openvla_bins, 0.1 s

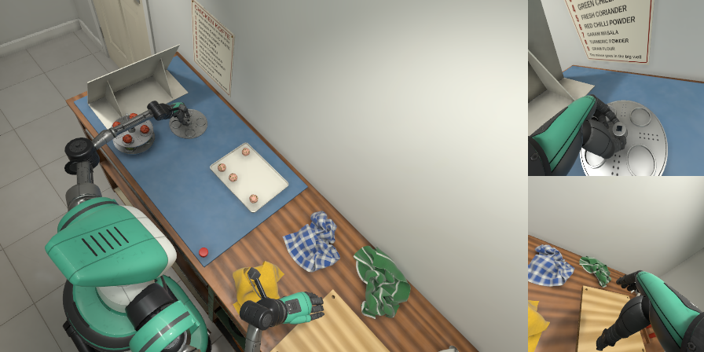R 96 374 1025, 10 45 89, 95 -29 5, 96, tips 15 -12 123, 21 106 124, 4 106 125, -13 107 122, -28 104 102. L -354 -257 1646, 31 50 81, -6 86 -51, 12, tips 15 -27 124, 15 -64 125, 6 -44 72, -10 -40 64, -21 -39 58. Base. Camera 1354, 13 -51 -85

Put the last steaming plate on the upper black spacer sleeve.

128 128 128 128 128 128 255 128 128 128 128 128 128 128 128 128 128 128 128 128 128 128 128 128 128 128 128 128 0 128 128 128 128 128 128 128 128 126 128 128 127 128 128 128 128 128 128
